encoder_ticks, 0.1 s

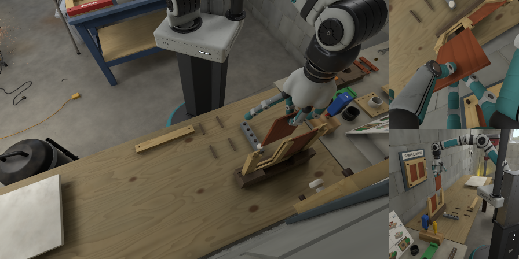R joints -53 32 72 0 76 7, 440 499 447, 0 0 -100, 70 72 0, 7, tips 0 -7 146, 110 -36 130, 8 10 148, -9 10 148, -111 -36 130. Torso joints 812. Base. Camera 805 416 906, -43 -26 -86, -41 91 -7
1449,2413,2862,2049,2914,2126,7,0,-7,146,110,-36,130,8,10,148,-9,10,148,-111,-36,130,812,0,0,2048

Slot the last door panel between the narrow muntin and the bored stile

1455,2428,2843,2049,2918,2126,0,0,0,142,111,-36,129,9,5,145,-10,5,146,-111,-36,130,812,0,0,2048
